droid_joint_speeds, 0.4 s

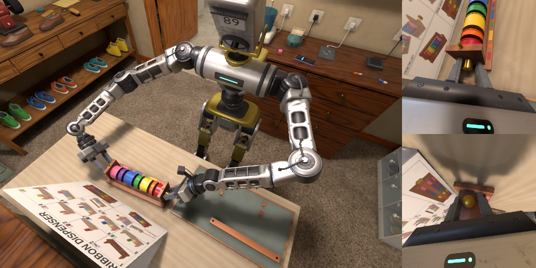R joints 58 51 -61 48 -56 75 56, 548 -338 46, 22 73 -65, -91 -9 -40, 38. L joints 84 26 -112 91 -116 16 -12, 518 -43 51, 38 -68 -63, -89 -7 -45, 32. Torso joints 446. Base. Camera 688 178 799, -53 -27 -81, -47 88 1

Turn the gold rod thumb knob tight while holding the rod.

[-0.22, 0.13, 0.14, 0.25, 0.12, -0.29, -0.25, 0.66, -0.05, -0.04, 0.16, -0.27, 1.50, 0.28, -1.19, 0.71, 0.006, 0.000, 0.000, 0.000]
